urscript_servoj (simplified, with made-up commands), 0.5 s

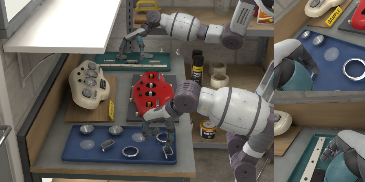R joints 14 26 17 93 65 -69 -6, 609 -405 48, 1 59 -81, 100 0 1, 58, tips 21 4 153, 21 112 154, 9 54 93. L joints -7 36 13 122 50 -67 -17, 457 386 68, -1 0 -100, -90 43 1, 41, tips 22 -16 153, 21 -100 155, 8 -54 93. Torso joints 539. Base. Camera 451 1592 925, 6 -88 -48, -100 -6 -1
right: servoj([0.2489, 0.4584, 0.2888, 1.6159, 1.1395, -1.2074, -0.0962])
right: rq_move(130)
right: set_thumb([0.021, 0.004, 0.153])
right: set_index([0.021, 0.112, 0.154])
right: set_middle([0.009, 0.054, 0.093])
left: servoj([-0.1219, 0.6283, 0.2334, 2.1272, 0.8677, -1.1771, -0.3019])
left: rq_move(167)
left: set_thumb([0.022, -0.016, 0.153])
left: set_index([0.021, -0.100, 0.155])
left: set_middle([0.008, -0.054, 0.093])
set_torso([0.539])
set_base([0.000, 0.000, 0.0000])

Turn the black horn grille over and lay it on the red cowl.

right: servoj([0.2455, 0.4468, 0.2778, 1.5867, 1.1419, -1.1862, -0.1327])
right: set_middle([0.008, 0.054, 0.092])
left: rq_move(166)
left: set_thumb([0.022, -0.015, 0.153])
left: set_middle([0.008, -0.054, 0.094])
set_base([0.000, 0.000, 0.0002])
